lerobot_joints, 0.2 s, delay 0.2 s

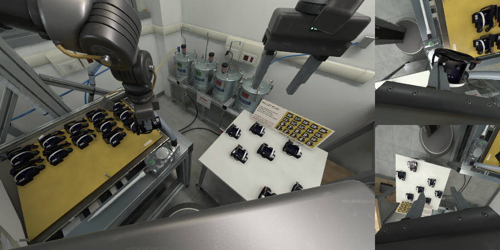R joints 161 36 -112 127 -74 58 -157, 331 -239 1307, 0 0 -100, 42 91 0, 62. L joints 125 9 -107 116 -68 29 117, 420 78 1119, -2 7 -100, 98 18 0, 2. Torso joints 777. Base. Head -9 51. Camera 125 -12 1466, 62 -10 -78, -16 -99 0
{"right_j1.pos": 161.2, "right_j2.pos": 35.6, "right_j3.pos": -112.4, "right_j4.pos": 126.8, "right_j5.pos": -73.5, "right_j6.pos": 58.1, "right_j7.pos": -157.0, "right_grip.pos": 56, "left_j1.pos": 125.2, "left_j2.pos": 8.8, "left_j3.pos": -107.1, "left_j4.pos": 116.0, "left_j5.pos": -68.5, "left_j6.pos": 28.6, "left_j7.pos": 116.6, "left_grip.pos": 2, "t1.pos": 776.6, "forward.pos": 0.0, "left.pos": 0.0, "turn_left.pos": 0.0, "pan.pos": -9.5, "tilt.pos": 51.3}

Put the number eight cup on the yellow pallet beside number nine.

{"right_j1.pos": 161.2, "right_j2.pos": 35.5, "right_j3.pos": -112.2, "right_j4.pos": 126.9, "right_j5.pos": -73.4, "right_j6.pos": 58.2, "right_j7.pos": -156.6, "right_grip.pos": 56, "left_j1.pos": 128.2, "left_j2.pos": 13.3, "left_j3.pos": -106.0, "left_j4.pos": 121.6, "left_j5.pos": -68.9, "left_j6.pos": 29.9, "left_j7.pos": 110.7, "left_grip.pos": 0, "t1.pos": 776.6, "forward.pos": 0.0, "left.pos": 0.0, "turn_left.pos": 0.0, "pan.pos": -9.6, "tilt.pos": 51.2}
